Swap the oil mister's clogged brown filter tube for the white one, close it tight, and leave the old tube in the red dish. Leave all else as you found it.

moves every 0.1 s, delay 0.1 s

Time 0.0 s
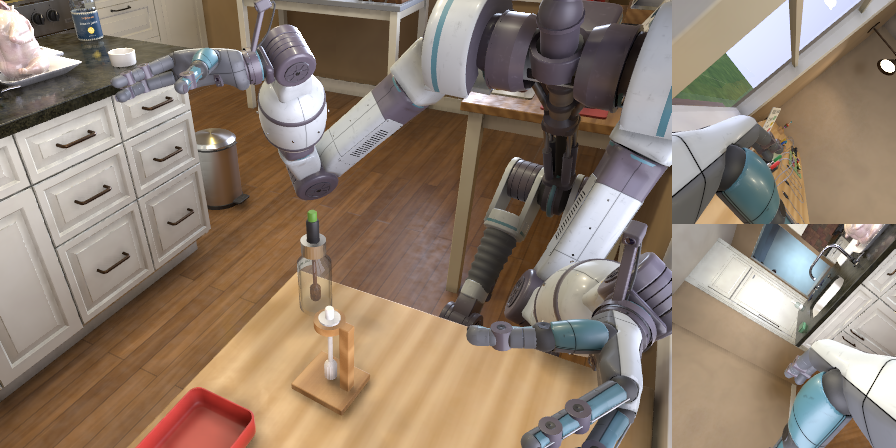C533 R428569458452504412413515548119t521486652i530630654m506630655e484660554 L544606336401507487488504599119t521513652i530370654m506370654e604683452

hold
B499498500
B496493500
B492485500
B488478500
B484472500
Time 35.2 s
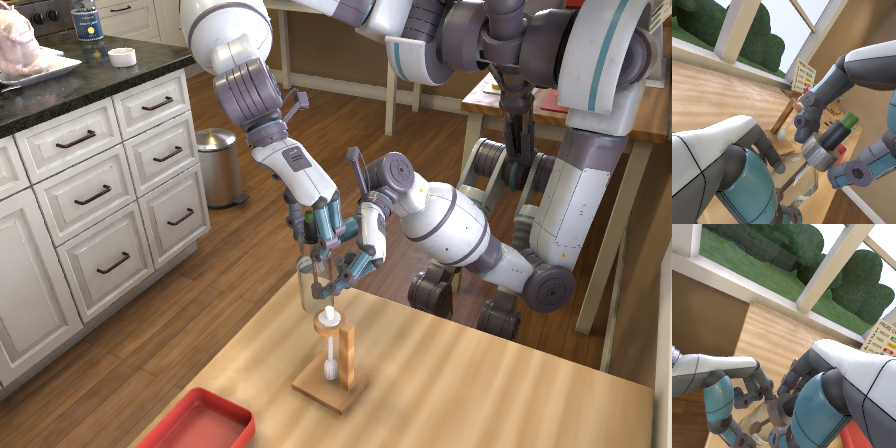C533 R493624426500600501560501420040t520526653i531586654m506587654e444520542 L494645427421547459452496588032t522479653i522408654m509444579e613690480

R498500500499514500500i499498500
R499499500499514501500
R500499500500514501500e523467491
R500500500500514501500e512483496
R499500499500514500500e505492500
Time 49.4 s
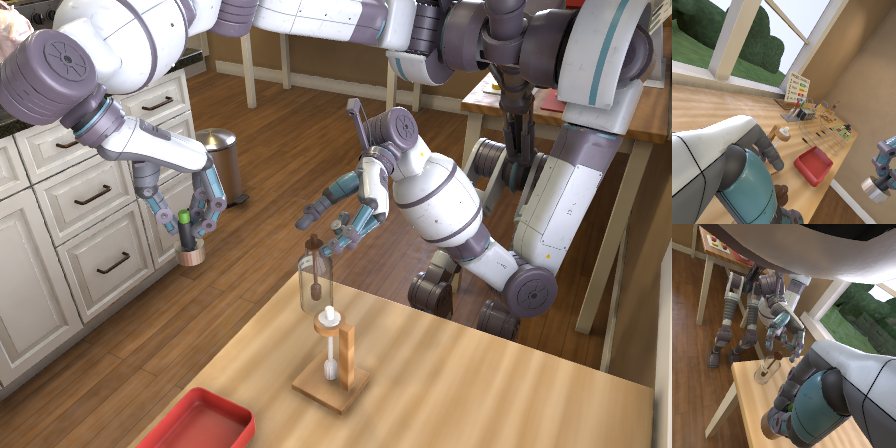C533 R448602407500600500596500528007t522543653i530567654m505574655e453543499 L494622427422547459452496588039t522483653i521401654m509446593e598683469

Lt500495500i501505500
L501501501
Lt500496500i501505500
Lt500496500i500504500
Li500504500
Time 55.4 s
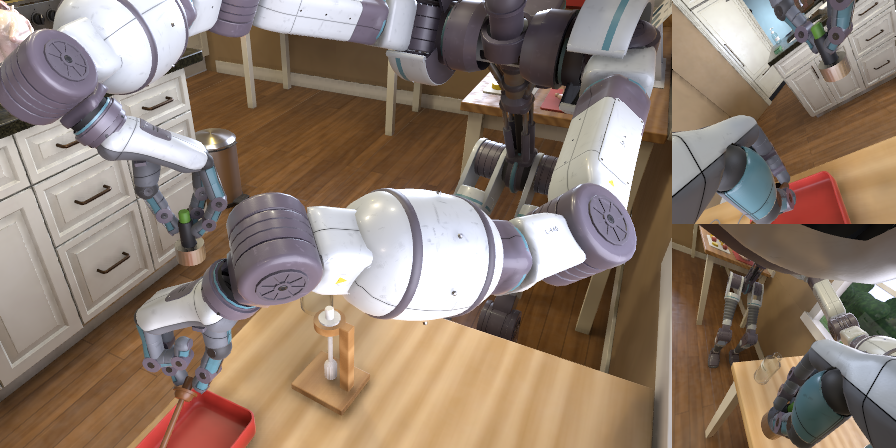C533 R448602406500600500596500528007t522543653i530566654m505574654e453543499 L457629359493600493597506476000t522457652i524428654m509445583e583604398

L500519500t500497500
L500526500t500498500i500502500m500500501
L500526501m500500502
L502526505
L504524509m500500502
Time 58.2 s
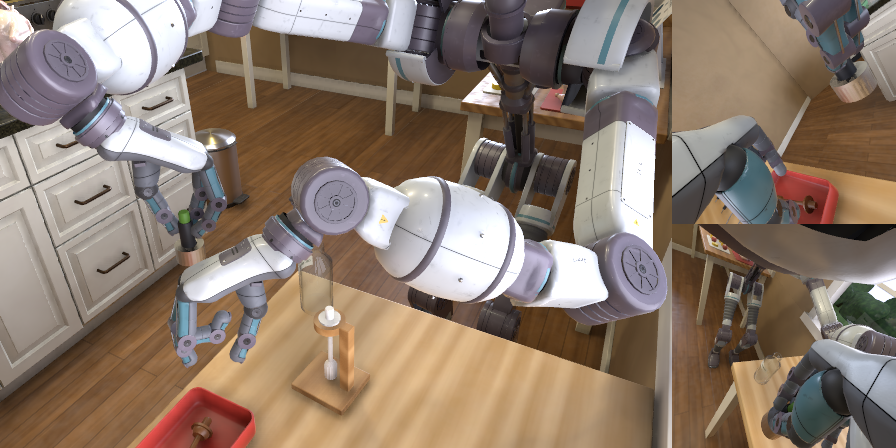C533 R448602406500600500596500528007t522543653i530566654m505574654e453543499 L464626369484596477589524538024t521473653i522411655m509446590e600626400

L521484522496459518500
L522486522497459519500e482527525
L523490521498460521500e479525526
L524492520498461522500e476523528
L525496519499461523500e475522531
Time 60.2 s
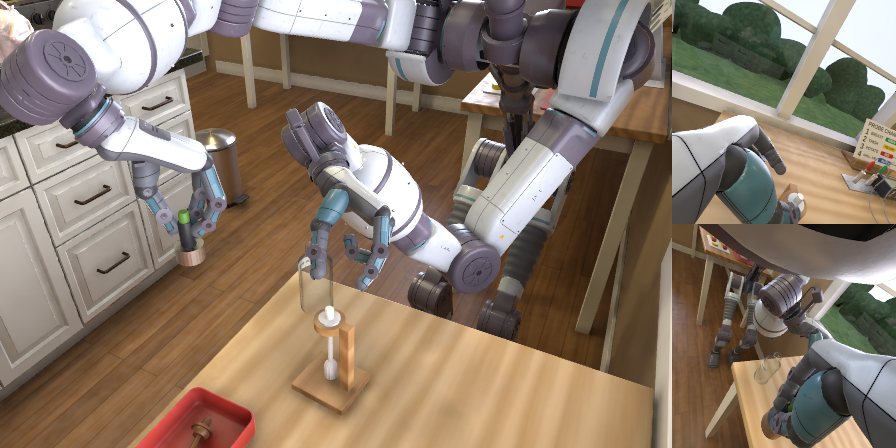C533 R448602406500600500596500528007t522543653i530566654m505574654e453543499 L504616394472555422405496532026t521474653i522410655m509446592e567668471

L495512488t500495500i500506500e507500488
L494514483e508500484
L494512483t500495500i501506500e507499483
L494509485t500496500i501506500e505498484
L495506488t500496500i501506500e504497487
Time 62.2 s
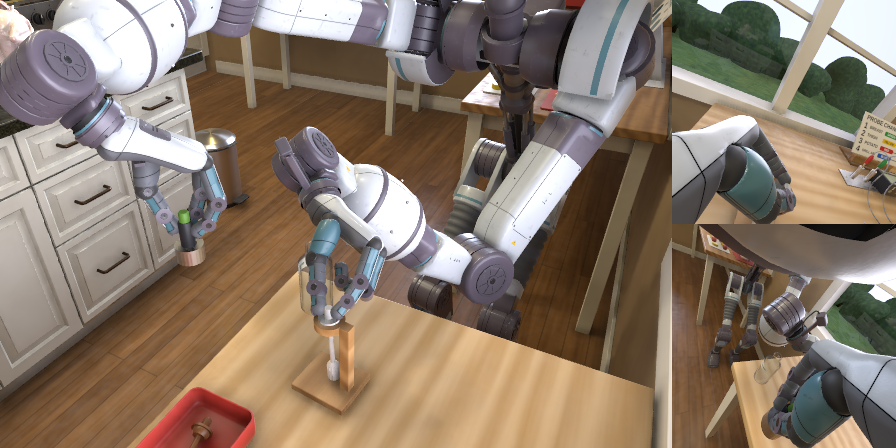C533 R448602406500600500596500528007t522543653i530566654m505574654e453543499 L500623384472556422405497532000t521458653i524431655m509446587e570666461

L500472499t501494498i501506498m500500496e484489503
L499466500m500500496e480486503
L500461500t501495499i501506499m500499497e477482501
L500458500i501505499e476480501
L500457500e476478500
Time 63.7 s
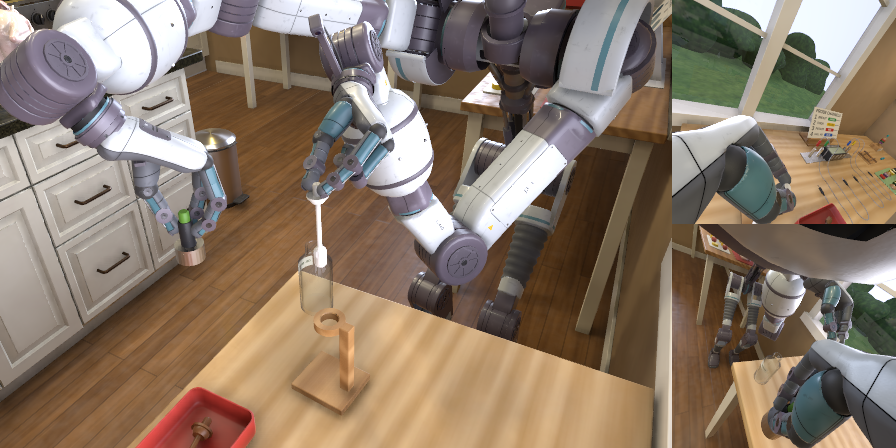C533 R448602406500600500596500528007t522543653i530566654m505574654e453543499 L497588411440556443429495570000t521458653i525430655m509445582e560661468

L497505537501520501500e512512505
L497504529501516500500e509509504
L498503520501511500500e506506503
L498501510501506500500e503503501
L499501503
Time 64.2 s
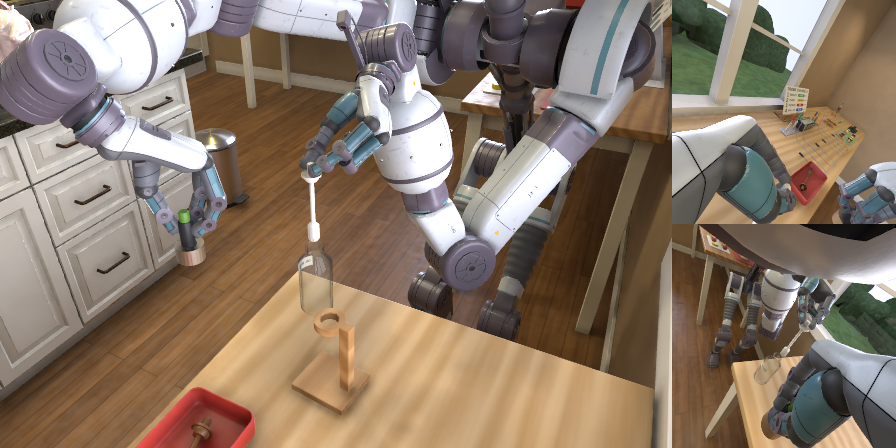C533 R448602406500600500596500528007t522543653i530566654m505574654e453543499 L494590427426555462451494587000t521458653i525430655m509445582e564665469

hold
hold
hold
L500506500e507505496
L500513501e514508492
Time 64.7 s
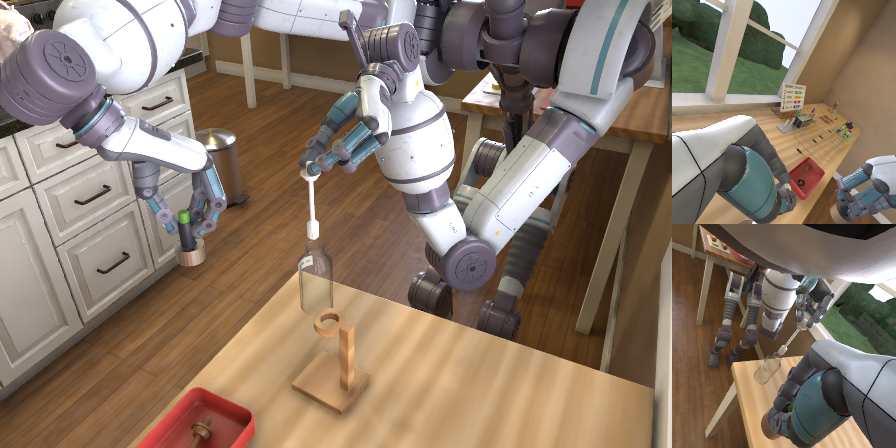C533 R448602407500600500596500528007t522543653i530566654m505574654e453543499 L494591427425556463452493587000t521458653i525430655m509445582e565665469

L501520500e520511488
L501523500e524512485
L500529499e530513480
L500534499e536512475
L501537499e539511473
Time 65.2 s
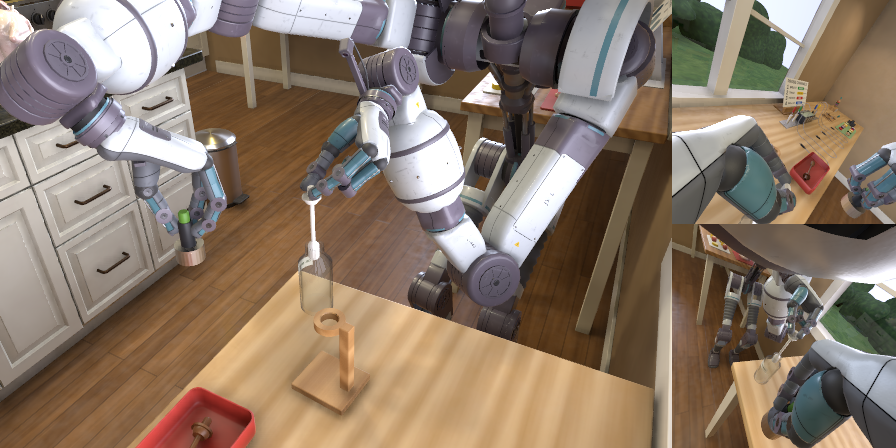C533 R448602407500600500596500528007t522543653i530566654m505574654e453543499 L494605427426555463451494587000t521458653i525430655m509445582e579671460

L502537498501501501500e536512483
L501534499e530514498
L501529500t502495499i500504499m500500501e523513506
L500521500e516509506
L500515500501500500500e512507504
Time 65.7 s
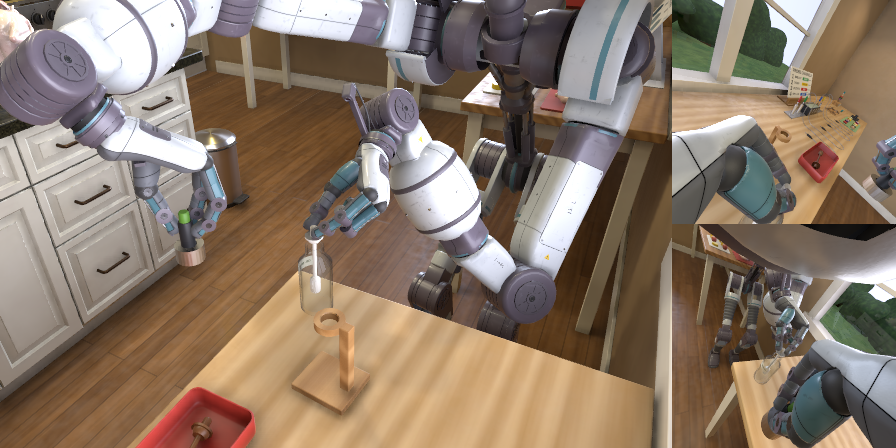C533 R448602406500600500596500528007t522543653i530566654m505574654e453543499 L494620427425555464452493587000t522458653i524430655m509445583e592676457

L500508500
L500503500
hold
hold
hold
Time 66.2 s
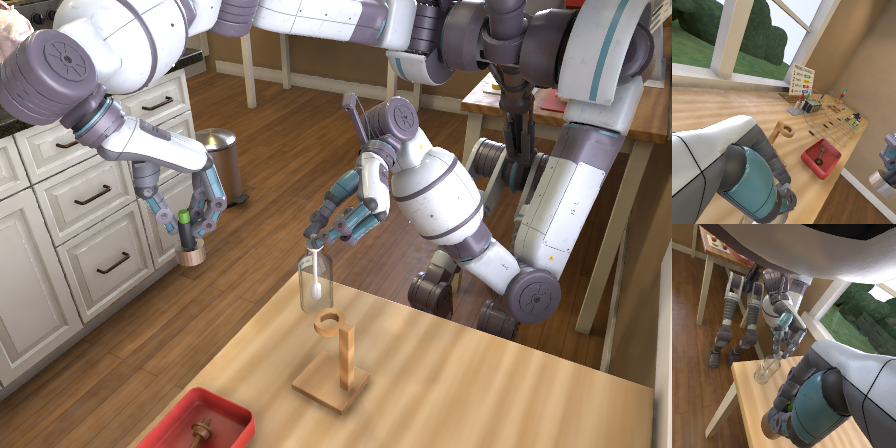C533 R448602407500600500596500528007t522543653i530566654m505574654e453543499 L494623427425555464452492587000t522458653i524430655m509445583e596678458

hold
R504500501500496500500 Lt501497499i501503499
R508500503500493500500 Lt500499500i500501500
R512500505500489501500 Lt500501500i500499500
R515500507500486500500
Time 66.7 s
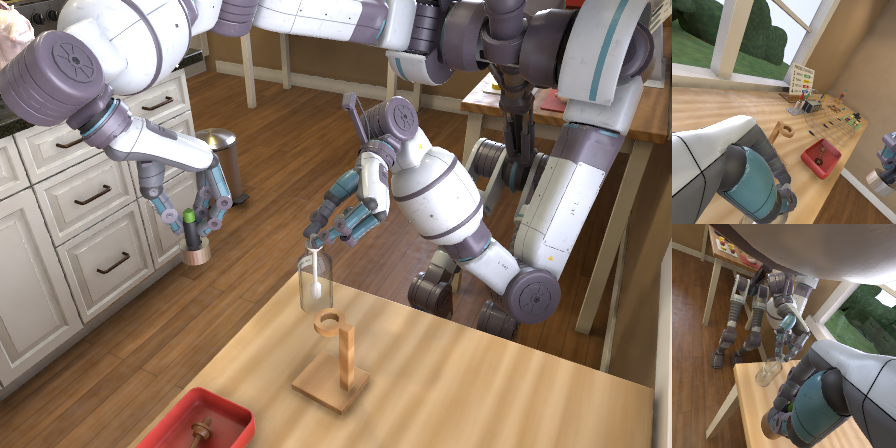C533 R451602408500600500593500537007t522543653i530566654m505574654e453542499 L494623427425555464452492587001t522459654i524430656m509445583e595678459

R519500508500483500500e502494499 Lt500501500i500499500
R522500509501480500500e504492500 Li500498500
R524499510501478500500e504492499 L500502500499500500500t500503500i499496500
R525499511501477500500e504492498 L500504500t500507500i499491500m500500503
R525499511501477500500e504491500 L500506500499500501500t500509500i499489500m500499504
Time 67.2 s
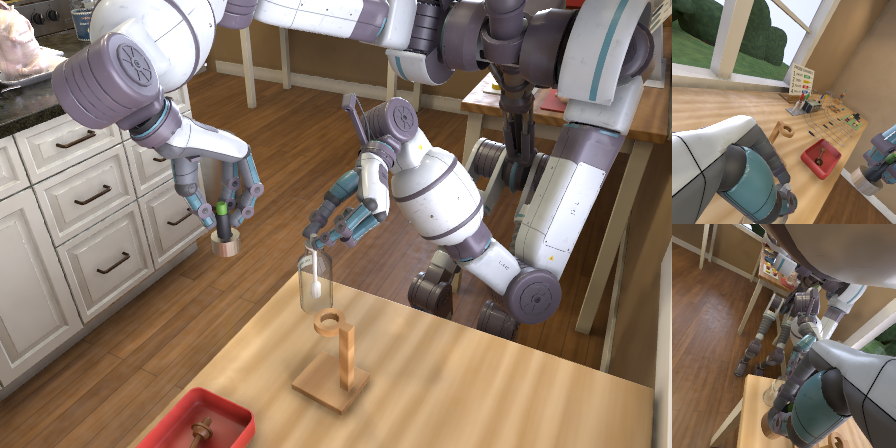C533 R462602413500600500573500568007t522543653i530566654m505574654e454539499 L494624427425555463452492587007t522463654i524425655m509445584e596679458

R525500511500477500500e503491501 L500508500t500512499i499488499m500498505
R526500511500477499500e502494500 L500511501499500501500t499514499i498489499m500500503
R526500511501477499500e503494500 L500512501t499512499i498489499m500500503
R525499511501477500500e504493498 L500511500499500501500t500510500i499489500
R525500511501477500500e504493498 L501511500499500501500t500508500i499490500m500500502
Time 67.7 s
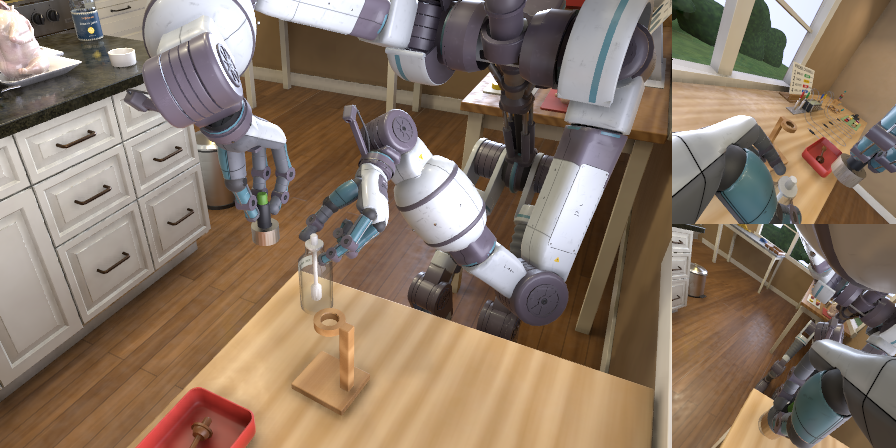C533 R475602419500600500539500592007t522543653i530566654m505574654e456535500 L494629427424553463452493588034t521480653i522407654m509444590e601681460

R525500511501477500500e504493499 L500511501499500501500t500504500m500501503
R525499510500477500500e504492499 L500511500499500501500t500501500i500497500
R523500510500479500500e503494499 L500512500499500501500
R521501509501482500500e503495499 L500512501499500501500
R517503507501485500500e502498499 L500516501498500502500
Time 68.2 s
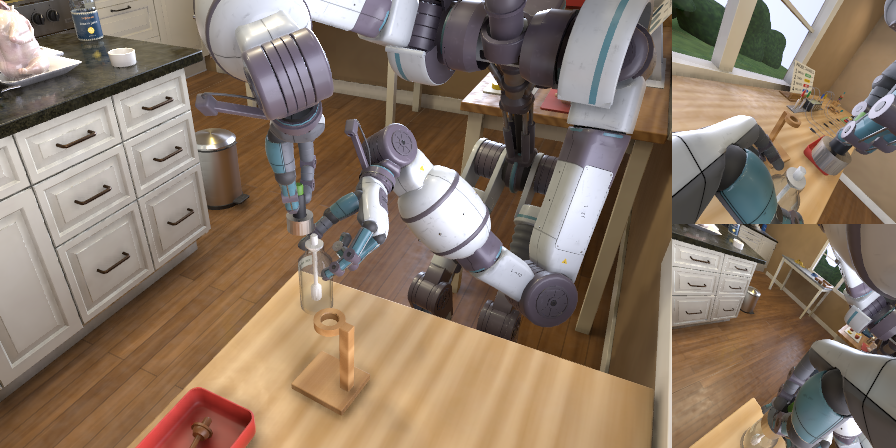C533 R488602425500600500500500600007t522543653i530566654m505574654e458531499 L494635427423551462452494588040t521484653i521401654m509445592e607683461

R513504505500488500500e502499498 L499519501498500502500
R507505503500493499500e500501499 L500521500498499502500
R503505501 L500519500498499502500
L500515501
R500502500 L500510501
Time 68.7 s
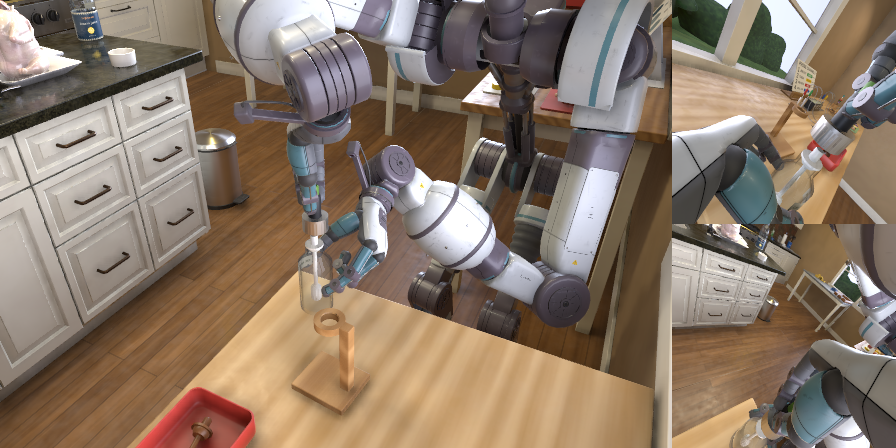C533 R491604426500600500489500599007t521543653i530566654m505574654e458531499 L494644427422547459452496587040t521484653i521401654m509445592e615685464

L500505500
hold
hold
hold
R498508500
R497515501
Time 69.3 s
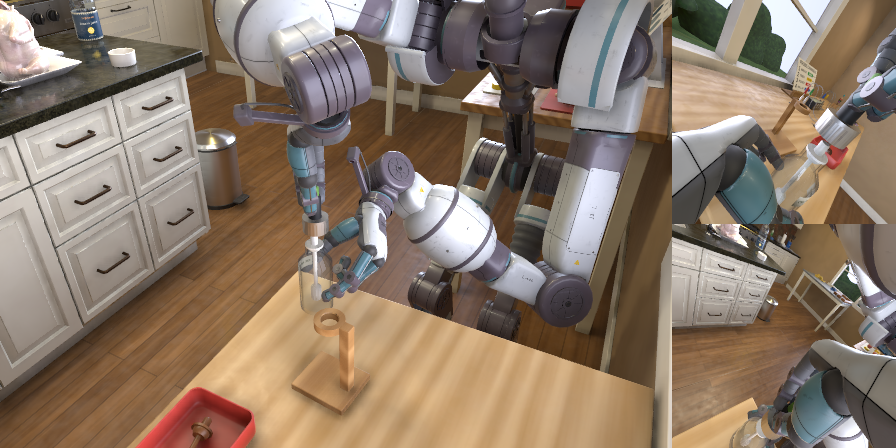C533 R491605426500600500489500599007t521543653i530566654m505574654e457532499 L494645427422547459452495587040t521484653i521401654m509445592e616686464

R498517501
R499514500e500503498
R500512500e501502497
R501510500
R500510500
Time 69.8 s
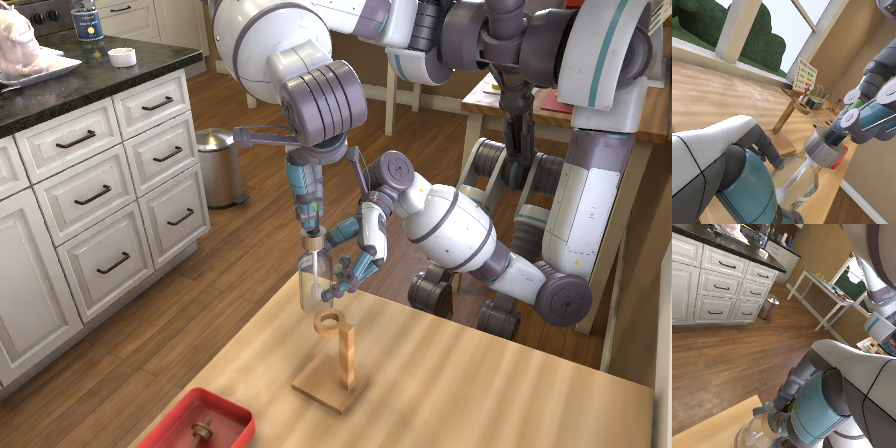C533 R491612427500600500489500599007t521543653i530566654m505574654e457535498 L494645427422547459452495587040t521484653i521401654m509445592e616686464

R499509500
R499506500
hold
hold
Rt500512497i499495498m501493497 Lt500497500i500502500
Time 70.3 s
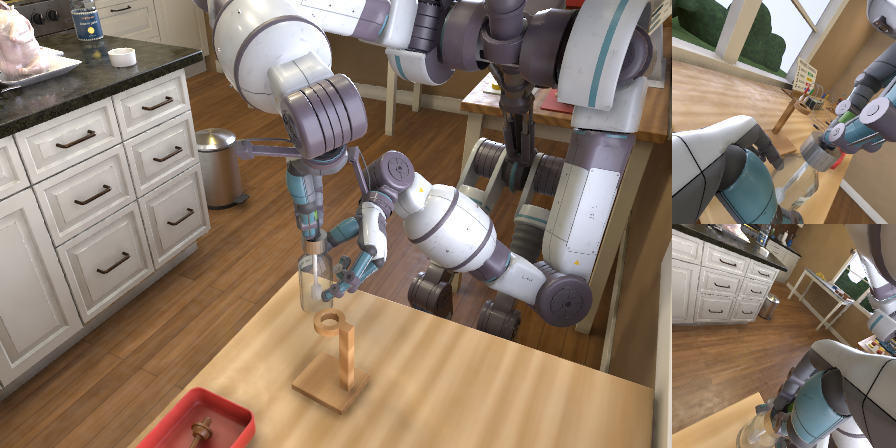C533 R491615427500600500489500599007t521543653i530566654m505574654e456537498 L494645427422547459452495587040t521484653i521401654m509445592e616686464

Rt500504499i500498499m500497499 L500500501t500494500i500505500
Rt500499500i500501500m500501500
Lt500500501i500505500
Ri500501500m500501500 Lt500495500i500506500
R500501500t500499500i500501500m500501500 Lt501482497i502518497m500500497
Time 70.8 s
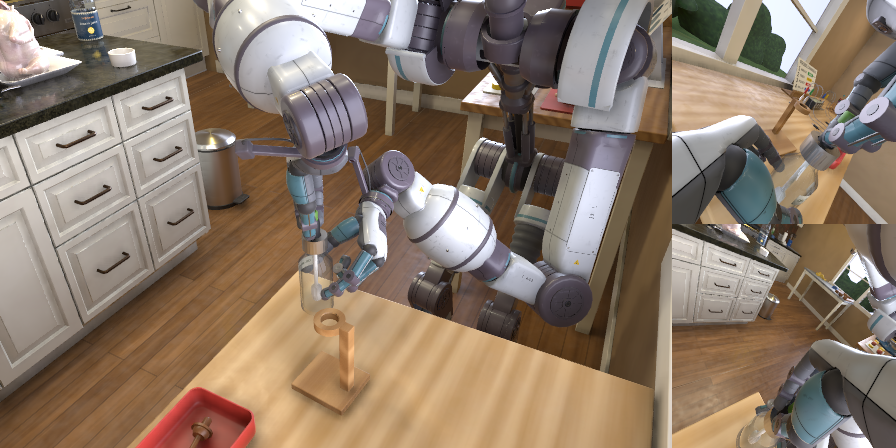C533 R491615427500600500489500599011t521541653i530567654m505576655e456537498 L494645427422547459452495587036t521481653i521405655m509445592e616686464

R501502500t500497500i500504500m500503500 Lt502468493i504529493m500501496
R501503500t500493499i500511500m500507499 Lt503466492i505532492
R501505500t500490500i500516501m501509500 Lt503464491i505534491m500500496
R501506500t500489500i500516500m501510500 Lm500500496
R501509501t500491500i500512500m501508500 Lm500500496
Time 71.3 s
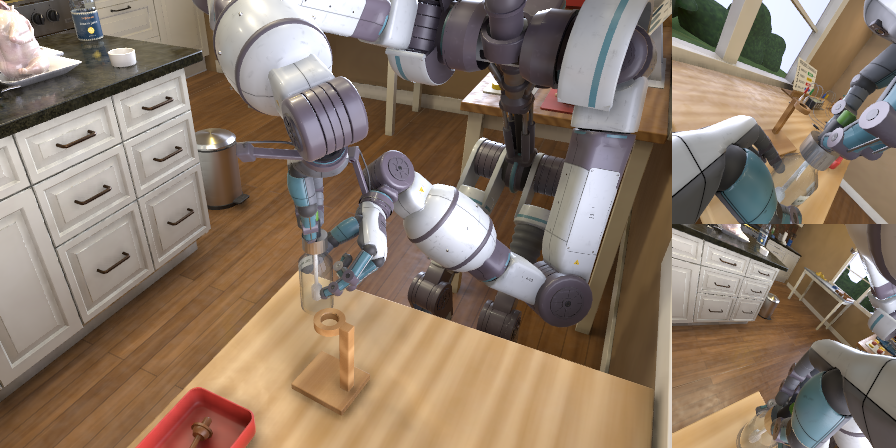C533 R491617427500600500489500599029t521533653i530580655m505584654e456538497 L494645427422547459452495587031t521478653i522407654m509446587e616686464

R501511501t500496500m500504500 Lt503465491m500500496
R501512501m500501500e501503497
R501510500 Lm500500496
R501506500
R501503500
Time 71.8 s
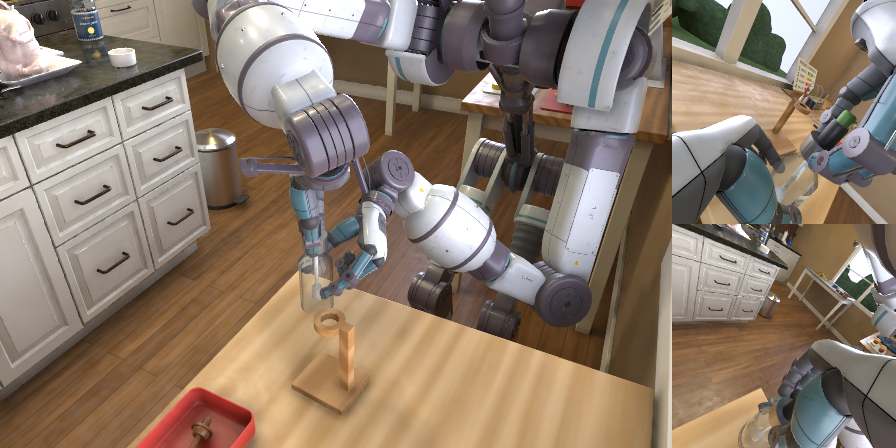C533 R491622427500600500489500599042t521527653i530589654m506590654e456540497 L494645427422547459452495587031t521478653i522407654m509446581e615686464

Lm500499498
R500501500
hold
hold
R500500500500501501500t500502500i500499500m500499500
R500500500500502501500t500505500i500496500m500495500
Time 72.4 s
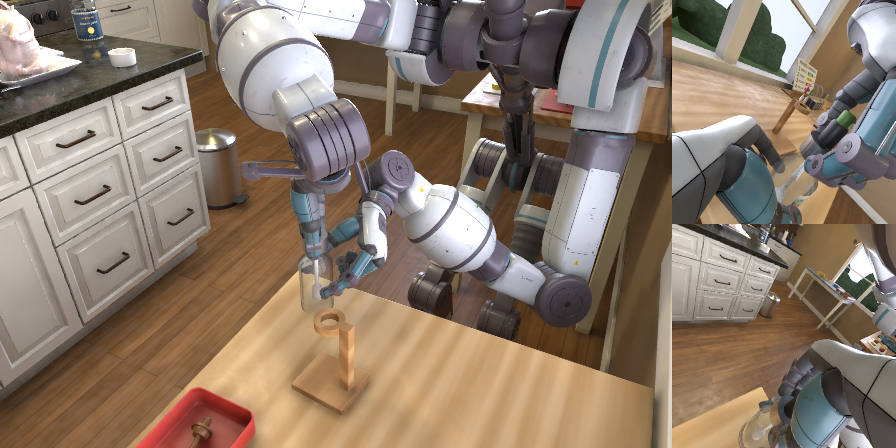C533 R492623427500600500489500599042t521527653i530589654m506590654e456541496 L494645427422547459452495587032t521478653i522407654m509445579e616686464

R500500500500506500500
R500500501500512500500t500499500i500496500m500495500
R500500501500529500500t501500500i500501500m500499500e494502508
R500500501500544499500t502513498i500494499m500497499
R500500500500552499500t503527493i499487496m500493497e484505523
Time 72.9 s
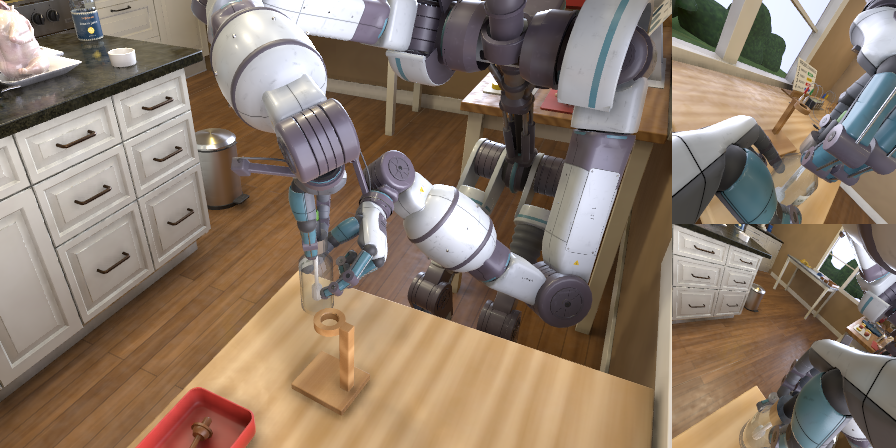C533 R492623427499600500519500598037t521528653i530585654m506586655e453542499 L494645427422547459452495587032t521478653i521407654m509445579e616686464

R499501501500554499500t503534489i499480494m500489496e481504530 L499500500499500500500
R500500501499554499500t503530490e479500538
R500501501499554499500t503529491m501488496e475508545
R500500500499554499500t502528492
R500501500499555499500t502526492i500482495m501489496 L500500501500500500500
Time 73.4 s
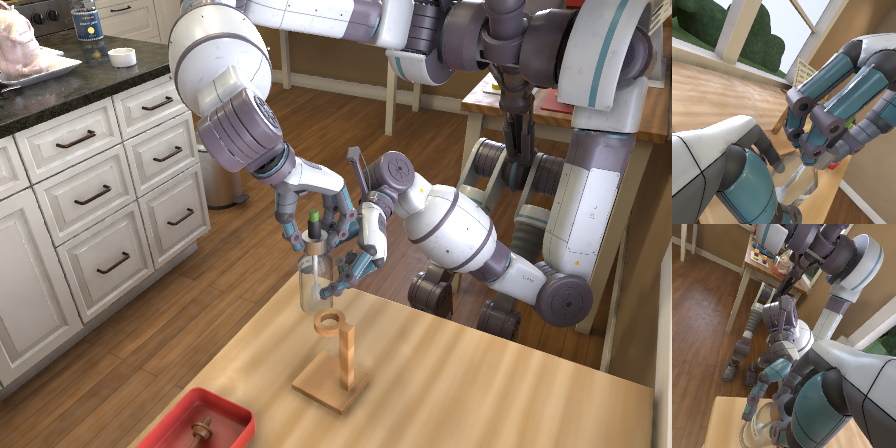C533 R492623427499600501592501540032t522533653i530584654m505585654e442544518 L494645427422547459452496588032t522478653i521407654m509445579e616686464

R500501499498555499500t502524493i500484496m501490497e483495554
R500501499498554499500t501522494i499486496m501491497e490483551
R499501499498551500500t501520495i499487497m501491498
R499501499498548500500t500519495i499488497m501492498e503466537
R499500499498543500500t500519495e511457524
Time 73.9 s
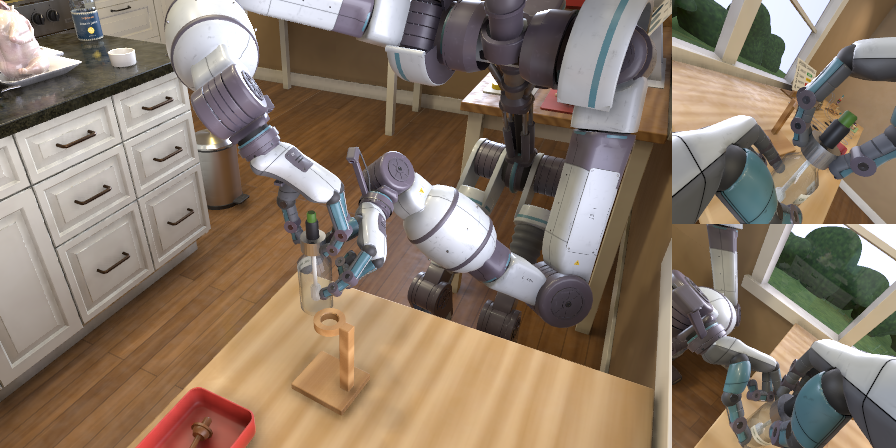C533 R492623427499600501590501456032t522532653i531584654m506585654e438538537 L494645427422547459452496588032t522478653i521406655m509445579e616686464

R499501500498537500500t500518495e520448511
R499501499498534500500i499489497 L502500501
R499500500499529501500
R498500500500522501500t500520495i499487497e530455490
R499501500500517501500t500519495i499488497e512483498
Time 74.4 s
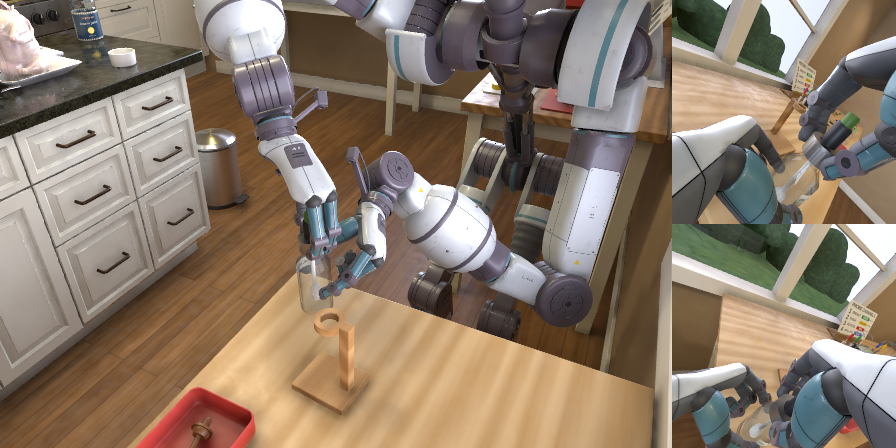C533 R493623427500600501539500408033t522532653i531584654m506586655e453506540 L494645427422547459452496588032t522478653i522407654m509445579e616686464

R498501501499515500500t501518496i499489497e504494501
R497501501499515500500e507491498
R499501500500514501500t501520495i499487497m500491497e506492497
R501501499501514501500t501522494e500501499
R500501499500517501500e490513503
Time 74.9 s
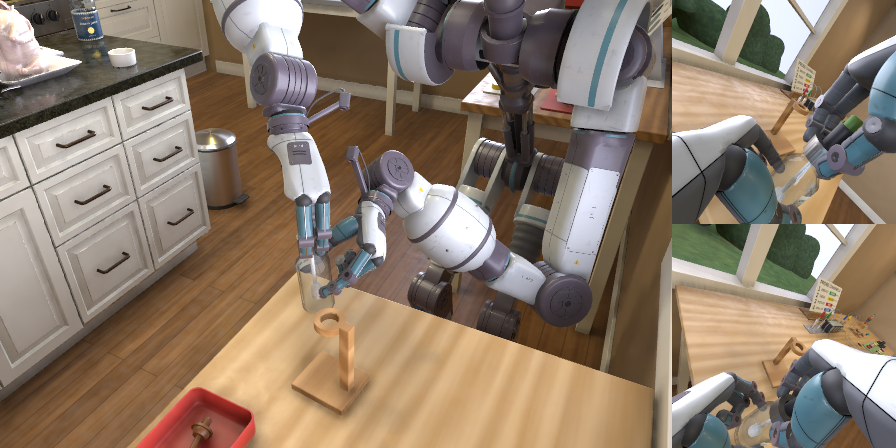C533 R493623427500600500513500401033t521532653i531584654m506586655e454504540 L494645427422547459452496588032t521478653i522407654m509445579e616686464

R498502499500525500500e479530505
R497501499500532500500t501520495e473542502
R498501499500536501500e476545493
R498501498499541501500
R499501499499545501500
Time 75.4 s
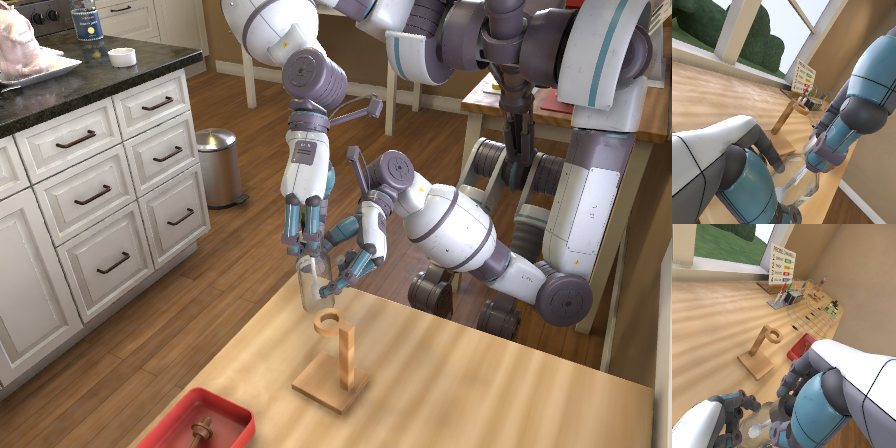C533 R492623427501600500462501407032t521532653i531584654m505586655e445520538 L494645428422547459452497588032t521478653i522407654m509445579e616686464

R499501499500548501500e510507455
R499502499501550501500t501519495i499488497e504524452
R498502500501552501500
R498502501501554502500
R500502501502554502500e525500449
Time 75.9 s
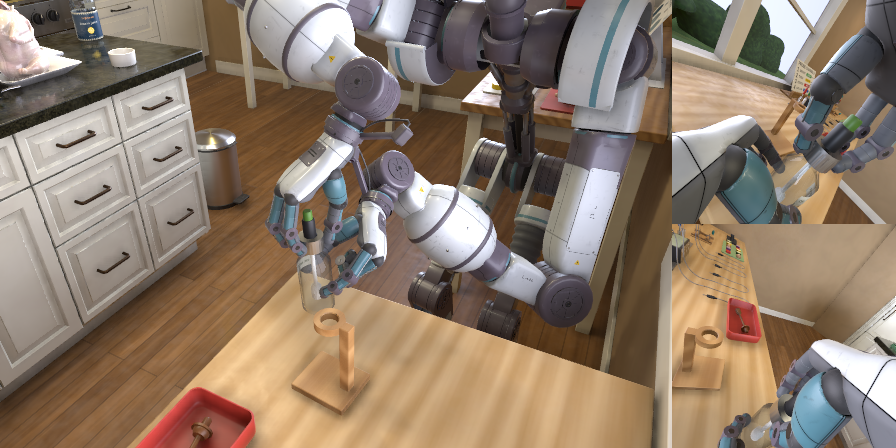C533 R492623426502600499404501471032t521532653i531584654m505585655e450527515 L494645428422547459452497588032t521478653i522407654m509445579e616686464

R500501501502554501500e526498455
R499501501502554501500e523500462
R499501502502554501500e521500468
R499501502502543501500e520494476
R501501501502528500500e532468482
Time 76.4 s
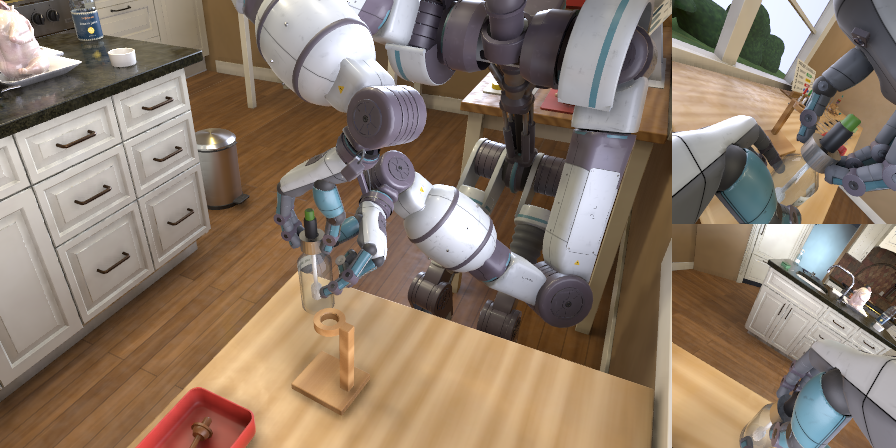C533 R491624426500600499422501562032t521531653i531583654m505585654e461526498 L494645428422547459452496588032t521478653i522407654m509445579e616686464

R501500501501519500500e548447483
R500499501501514500500e547452486
R500499500501507500500
hold
R498500501
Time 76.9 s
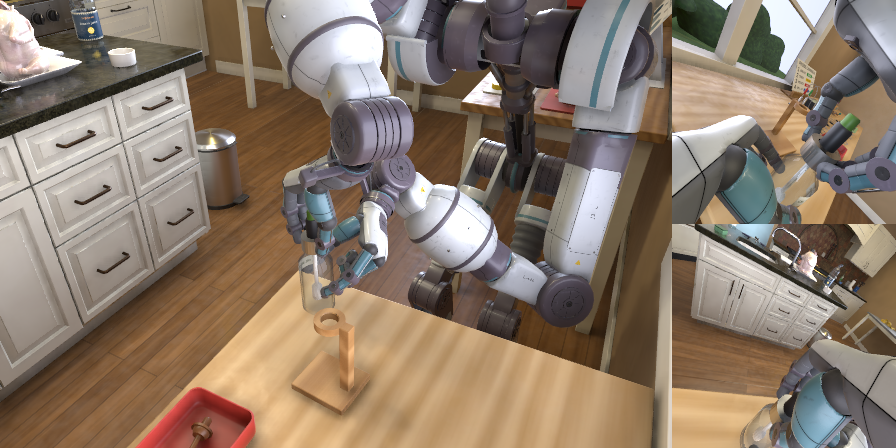C533 R492624426500600500440500580032t521531653i531583654m505585654e477510493 L494645427422547459452496588032t521478653i522407654m509445579e616686464

hold
Rt501511498i499494499m501496499
Rt500501500i500499500m500499500
R500500501501497500500t500499500i500501500m500501500e494505502
R500500501501493500500e490507504
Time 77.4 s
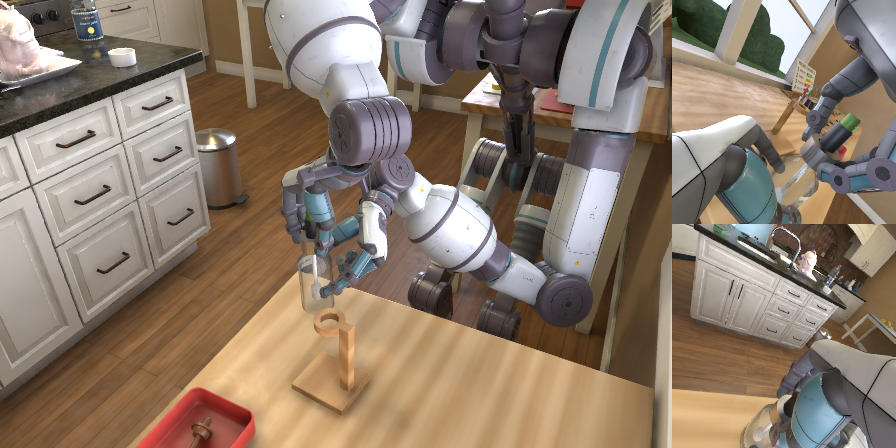C533 R491624427500600500440500580034t521530653i531583655m506585655e477509493 L494645428422547459452496588032t521478653i522407654m509445579e616686464

R500501501500483499500t500501500i500501500m500502500e482513509
R501501500500465499500t500501500i500502500e474515517
R501501500501450500500t500500499i500503500m500502500e464521526
R501499500500444500500t499501499i500502500e459525534
R501501501500443500500e455531541
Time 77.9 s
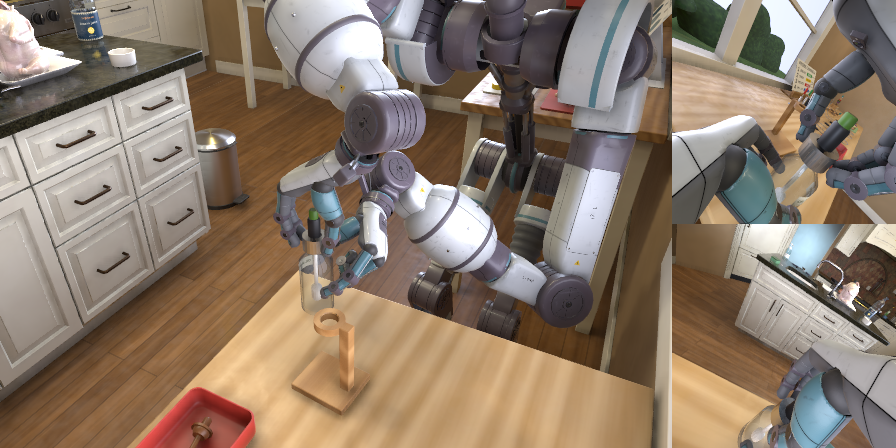C533 R491624426500600501407500536041t522526653i531586654m505587655e462519503 L494645427422547459452496588032t521478653i522407654m509445579e616686464

R501500501500443500500
R501500501499443500500
R502499501499443499500t498503500e470510558
R501499502499444499500t498504500e473512560
R500499501499446499500
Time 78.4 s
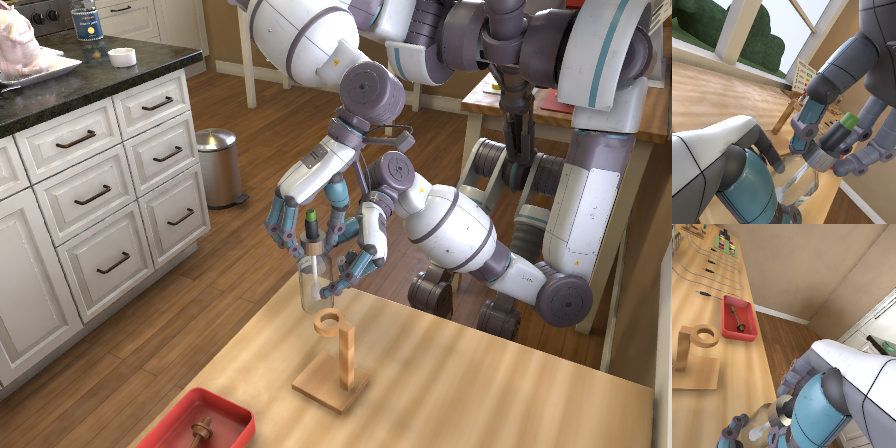C533 R492624426499600501420500440041t521526653i531587654m505588655e445527528 L494645427422547459452496588032t521478653i522407654m509445579e616686464

R500499501499449499500t499503499e480516553
R499499501499456499500t499503499
R500498500499461499500
R500500500500464499500e494506522
R499499500500467499500
